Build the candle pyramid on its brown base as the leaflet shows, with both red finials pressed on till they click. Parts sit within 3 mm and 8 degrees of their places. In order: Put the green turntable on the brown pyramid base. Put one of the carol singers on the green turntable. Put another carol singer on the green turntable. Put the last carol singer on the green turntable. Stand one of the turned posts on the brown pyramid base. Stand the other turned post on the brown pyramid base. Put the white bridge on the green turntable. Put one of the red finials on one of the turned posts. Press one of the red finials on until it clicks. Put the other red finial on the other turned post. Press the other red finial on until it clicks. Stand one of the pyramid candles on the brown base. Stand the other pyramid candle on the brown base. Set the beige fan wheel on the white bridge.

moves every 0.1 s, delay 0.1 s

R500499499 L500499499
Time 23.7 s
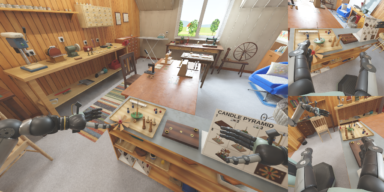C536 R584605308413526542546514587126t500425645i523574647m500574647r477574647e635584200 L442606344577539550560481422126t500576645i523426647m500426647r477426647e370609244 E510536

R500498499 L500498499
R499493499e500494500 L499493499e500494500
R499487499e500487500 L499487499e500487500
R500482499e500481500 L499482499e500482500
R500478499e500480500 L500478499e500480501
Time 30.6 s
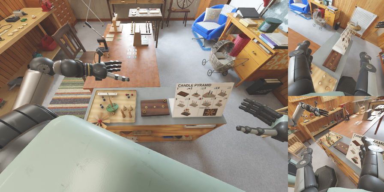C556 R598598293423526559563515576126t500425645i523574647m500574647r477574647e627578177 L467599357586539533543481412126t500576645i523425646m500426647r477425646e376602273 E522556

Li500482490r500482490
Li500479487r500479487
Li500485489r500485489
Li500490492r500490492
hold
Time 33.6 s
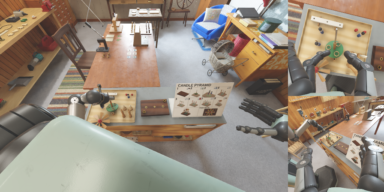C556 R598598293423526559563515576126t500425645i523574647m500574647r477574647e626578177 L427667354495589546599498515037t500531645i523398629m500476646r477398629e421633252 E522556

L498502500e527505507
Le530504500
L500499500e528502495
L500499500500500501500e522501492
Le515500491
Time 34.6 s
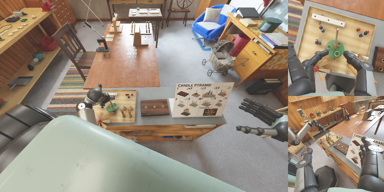C556 R598598293423526559563515576126t500425645i523574647m500574647r477574647e626578177 L427668354493590543598499517038t500529645i523398629m500473646r477398629e446636250 E522556

L498500501498499500500
L498500501498499500500
hold
hold
hold
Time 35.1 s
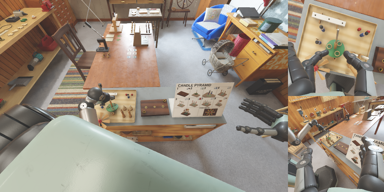C556 R598598293423526559563515576126t500425645i523574647m500574647r477574647e626578177 L427668354493591541598500519038t500529645i523398629m500473646r477398629e449636251 E522556

hold
hold
L498500500
hold
hold
L498504500
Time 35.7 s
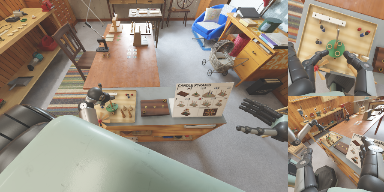C556 R598598293423526559563515576126t500425645i523574647m500574647r477574647e626578177 L427668354492591541598500519038t500529645i523398629m500473646r477398629e448636251 E522556

L498510502499500500500
L498519505
L498527506
L497532508500500500500
L497534510
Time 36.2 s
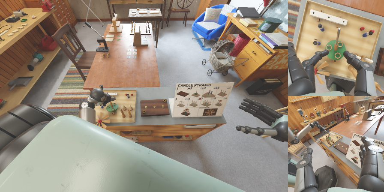C556 R598598293423526559563515576126t500425645i523574647m500574647r477574647e626578177 L426678357492592539598501519038t500529645i523398629m500473646r477398629e427635249 E522556

L497528509500500500500
L498519506
L499509503
hold
hold
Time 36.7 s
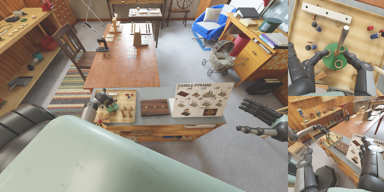C556 R598598293423526559563515576126t500425645i523574647m500574647r477574647e626578177 L425689360491592539598501519038t500529645i523398629m500473646r477398629e418633251 E522556

Lt500499500m500501500
Lt500496500m500504500
hold
Lt500496500m500504500
Lt500496500m500504500
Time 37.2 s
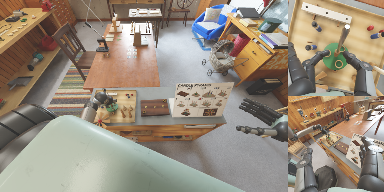C556 R598598293423526559563515576126t500425645i523574647m500574647r477574647e626578177 L425689360491592539598501519033t500527645i523398629m500475646r477398629e418633251 E522556

Lt500496500m500504500
Lt500496500m500504500
Lt500496500m500504500
Lt500496500m500504500
Lt500496500m500504500
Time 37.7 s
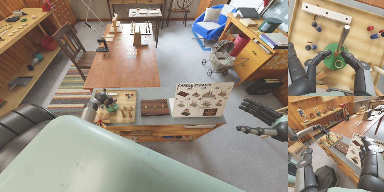C556 R598598293423526559563515576126t500425645i523574647m500574647r477574647e626578177 L425689360491591539598501519023t500522645i523398629m500481646r477398629e418633251 E522556

Lt500496500m500504500
Lt500496500m500504500
Lt500496500m500504500
Lt500496500m500504500
Lt500498500m500502500
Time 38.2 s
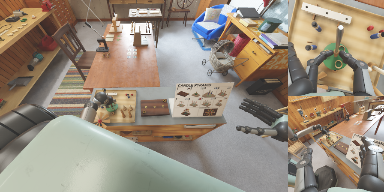C556 R598598293423526559563515576126t500425645i523574647m500574647r477574647e626578177 L425689360491592539598501519012t500516645i523398629m500486647r477398629e418633251 E522556

Lt500494498i500502502m500510496r500502502
Lt500488494i500506505m500520490r500506505
Lt500482491m500527485
Li500506505r500506505
Li500506505m500526486r500506505
Li500507505r500507505
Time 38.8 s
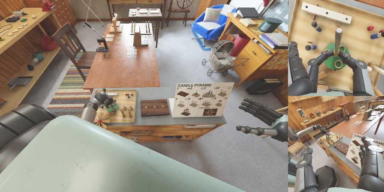C556 R598598293423526559563515576126t500425645i523574647m500574647r477574647e626578177 L425689360491592539598501519007t500514644i523403634m500488646r477403634e418633251 E522556

Li500507505r500507505
Li500506504r500506504
Li500507504r500507504
hold
hold
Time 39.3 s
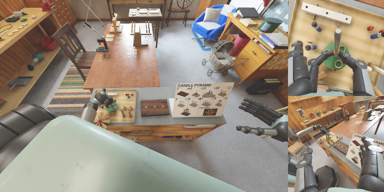C556 R598598293423526559563515576126t500425645i523574647m500574647r477574647e626578177 L425689360491592539598501519007t500514644i523412641m500488646r477412641e418632251 E522556

L500499500i500504502r500504502
Li500504502r500504502
hold
Li500503501r500503501
hold
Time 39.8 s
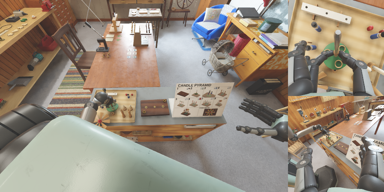C556 R598598293423526559563515576126t500425645i523574647m500574647r477574647e626578177 L426689360491591539598501519007t500514644i523419644m500488646r477419644e418633251 E522556

L502492499i500503501r500503501
L506479500501501500500
L516469501502502500500
L530464503502504500500
L538464504503506500500
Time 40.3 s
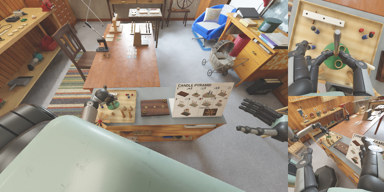C556 R598598293423526559563515576126t500425645i523574647m500574647r477574647e626578177 L433677361493591542599500516007t500514644i523422645m500488646r477422645e426635251 E522556

L541465504504507500500
L542471502504507500500
L543478501504506500500
L546486500504507500500
L547495498504508500500
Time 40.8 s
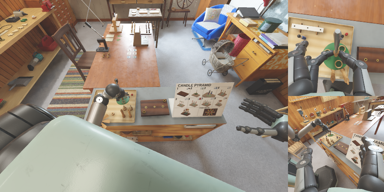C556 R598598293423526559563515576126t500425645i523574647m500574647r477574647e626578177 L455664363497587549600501504007t500514644i523422645m500488646r477422645e425635256 E522556

L549502496505508500500
L550509493505508500500
L550514492505508499500
L550515492504508499500e489478557
L550515493504508499500e508486549
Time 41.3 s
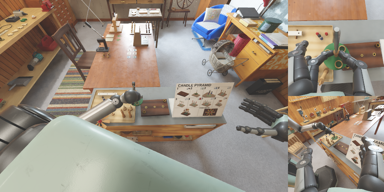C556 R598598293423526559563515576126t500425645i523574647m500574647r477574647e626578177 L483667361504582556599502490007t500514644i523422645m500488646r477422645e403623281 E522556

L551515493505508499500e522492541
L552515492505508500500e531495537
L552514491505508500500e537496534
L544514493505508500500
L533516495503506500500
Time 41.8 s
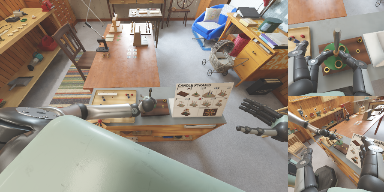C556 R598598292423526559563515576126t500425645i523574647m500574647r477574647e626578176 L511676357513577562597504476007t500514644i523422645m500488646r477422645e415618305 E522556

L518515497502503500500
L507509497e509507495
L500504498500501499500e502507492
hold
hold
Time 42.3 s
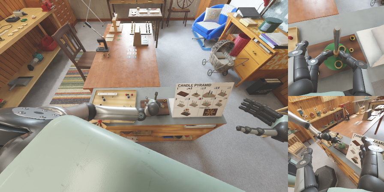C556 R598598292423526559563515576126t500425645i523574647m500574647r477574647e626578176 L519681356515576564596504472007t500514644i523422645m500488646r477422645e423619307 E522556

hold
hold
L499500500
L499502501501499500500
L499503501
L500503501502500500500
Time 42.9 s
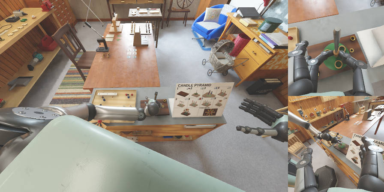C556 R598598292423526559563515576126t500425645i523574647m500574647r477574647e626578176 L519682357515575564596505472007t500514644i523422645m500488646r477422645e424619307 E522556

L500503501
L499503501
L499503499
L499503499
L499503499
